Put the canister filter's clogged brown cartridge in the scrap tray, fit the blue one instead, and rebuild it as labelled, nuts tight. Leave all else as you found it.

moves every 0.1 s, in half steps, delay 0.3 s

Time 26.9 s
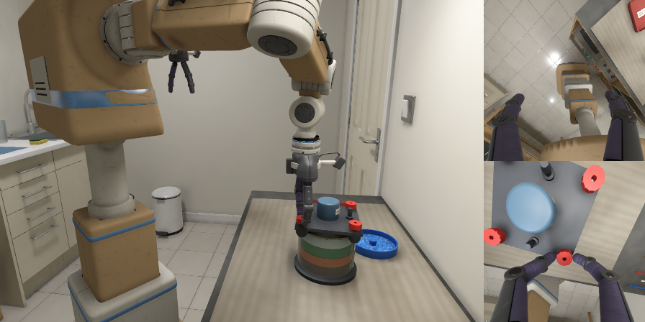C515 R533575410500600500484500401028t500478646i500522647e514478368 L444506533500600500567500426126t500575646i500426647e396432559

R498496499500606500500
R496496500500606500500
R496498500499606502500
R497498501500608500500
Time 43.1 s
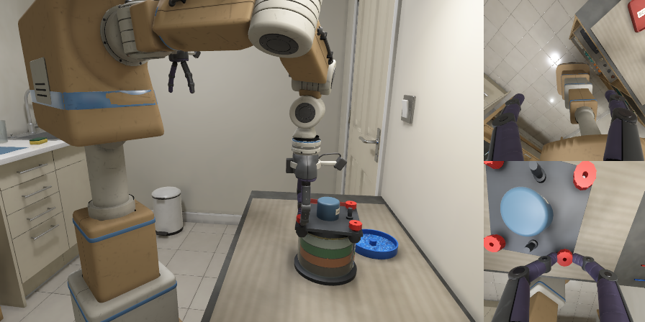C515 R533574410500600500513500401018t500483646i500518646e514478368 L444506533500600500567500426126t500575646i500426647e396432558

R496492499500434500500
hold
R497496501500496500500
hold
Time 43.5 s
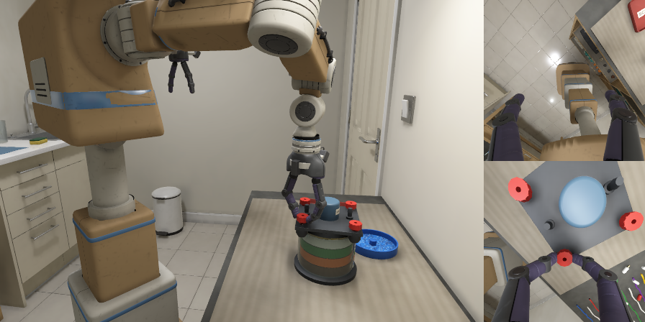C515 R533574410499600500574500433018t500483646i500518646e514478368 L443506533500600500567500426126t500575646i500426647e396432558

hold
R497474501500518500500t500509497i500486495
R497452508500538500500t500503499i500495499
R504444525500562500500t500501500i500499500e510480514 Le503500497
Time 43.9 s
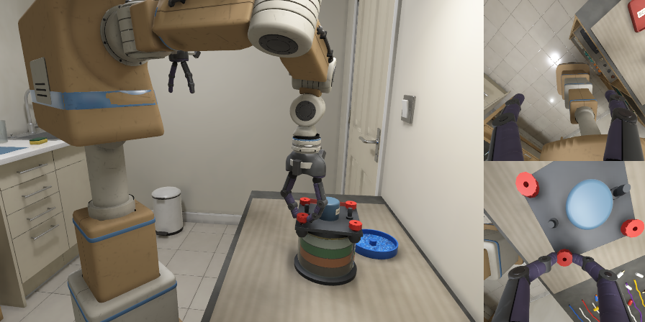C515 R533574410499600500575500434018t500483646i500518646e514478368 L444506533500600500567500426126t500575646i500426647e396432558

R510450542500582500500t500501500i500499500e520478537
R518460560498596499500e532478559
R520476573498604499500e537482573
R522488579500608500500
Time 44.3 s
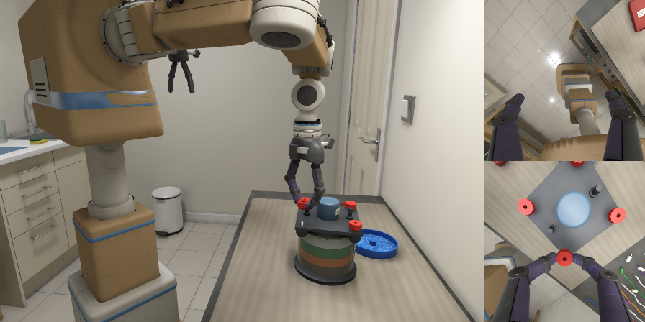C515 R534564415500600501541501409021t500481646i500519647e515474370 L443506533500600500567500426126t500575646i500426647e396432558

R520498578500604500500t500502499
R520506578500606500500
R520514578500606500500t500503499i500497499
R519526569501602498500
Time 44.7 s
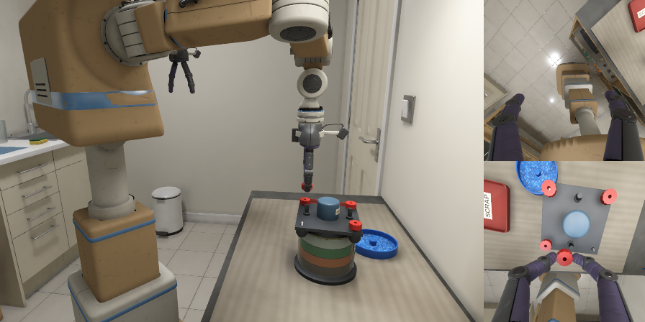C515 R540561431500600500465500406021t500481647i500519647e522472385 L444506533500600500567500426126t500575646i500426647e396432558

R519538565501604498500t500503499
R515550557501606498500i500496499e507534573
R512560549501606498500i500496498
R508568537501606498500t500503499i500495498
